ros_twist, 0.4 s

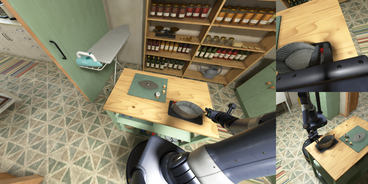R 496 -107 921, 70 23 -68, 31 -95 0, 11. Base. Camera 4 189 1524, 51 29 -81, 49 -87 0

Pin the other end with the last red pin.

twist: {linear: {x: -0.001, y: -0.002, z: -0.025}, angular: {x: 0.00, y: 0.00, z: 0.00}}
gripper: {position: 0.000}
cmd_vel: {linear: {x: 0.000, y: 0.000}, angular: {z: 0.000}}
